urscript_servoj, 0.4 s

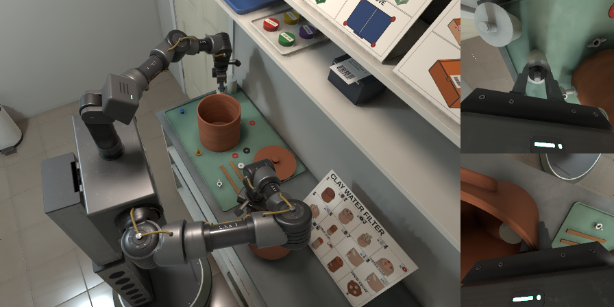R joints 96 18 -112 114 -69 -2 144, 444 -130 135, -2 1 -100, -64 77 2, 8. L joints 93 44 -127 46 -64 25 -100, 585 577 119, 0 0 -100, -30 -95 0, 33. Torso joints 854. Base. Camera 152 -627 1317, 22 54 -81, 93 -36 1
servoj([1.6696, 0.3210, -1.9507, 1.9866, -1.1990, -0.0386, 2.5169]) # right
rq_move(235) # right
servoj([1.6228, 0.7604, -2.2216, 0.8060, -1.1244, 0.4412, -1.7452]) # left
rq_move(179) # left
set_torso([0.854])
set_base([0.000, 0.000, 0.0000])

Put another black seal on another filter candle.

servoj([1.6833, 0.3227, -1.9419, 1.9983, -1.2061, -0.0253, 2.5268]) # right
rq_move(255) # right
servoj([1.6180, 0.7636, -2.2186, 0.8091, -1.1179, 0.4374, -1.7434]) # left
rq_move(188) # left
